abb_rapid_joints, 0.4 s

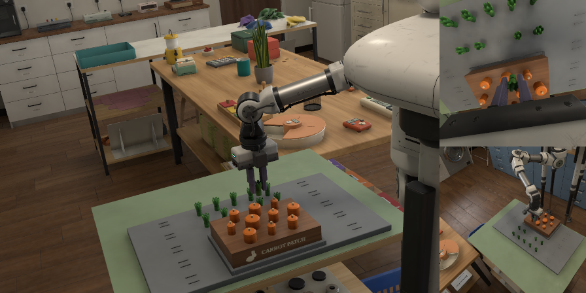R joints 45 110 -101 105 -74 75 65, 735 48 143, 1 -1 -100, -18 -98 0, 20. Torso joints 673. Base. Camera -287 671 784, 82 -42 -39, -50 -86 -12
MoveAbsJ [45.3,109.9,-101.1,104.5,-73.7,74.8,65.4], vmax, fine, tool0;
g_MoveTo 20.1;
Set_torso [673.2];
Set_base [0.0,0.0,0.0];

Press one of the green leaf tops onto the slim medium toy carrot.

MoveAbsJ [57.5,107.4,-93.4,125.9,-77.9,77.5,76.8], vmax, fine, tool0;
g_MoveTo 14.1;
Set_torso [674.5];
Set_base [0.0,0.2,0.0];
